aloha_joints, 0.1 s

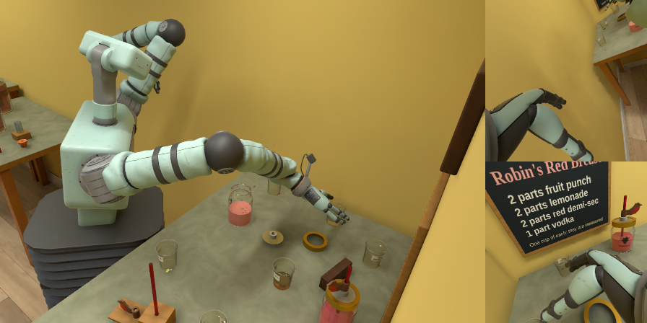R joints 117 46 -126 85 -146 73 -8, 700 -243 126, 82 15 -55, 9 -99 -14, 78, tips 13 -6 105, 18 85 106, 4 85 105. L joints 146 35 69 137 -78 -124 -104, 132 433 260, 0 0 -100, -100 0 0, 81, tips 13 10 103, 18 -89 104, 3 -89 105. Torso joints 235. Camera 240 -990 759, 19 84 -51, 98 -19 5
[2.545, 0.618, 1.197, 2.393, -1.362, -2.163, -1.816, 1.00, 0.013, 0.010, 0.103, 0.018, -0.089, 0.104, 0.003, -0.089, 0.105, 2.042, 0.801, -2.195, 1.489, -2.547, 1.274, -0.147, 0.97, 0.013, -0.006, 0.105, 0.018, 0.085, 0.106, 0.004, 0.085, 0.105, 0.235]

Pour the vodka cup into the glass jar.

[2.547, 0.620, 1.192, 2.393, -1.364, -2.166, -1.817, 1.00, 0.013, 0.010, 0.103, 0.018, -0.089, 0.104, 0.003, -0.089, 0.105, 2.031, 0.557, -2.228, 1.365, -2.507, 1.465, -0.145, 0.97, 0.013, -0.006, 0.105, 0.018, 0.085, 0.106, 0.004, 0.085, 0.105, 0.235]
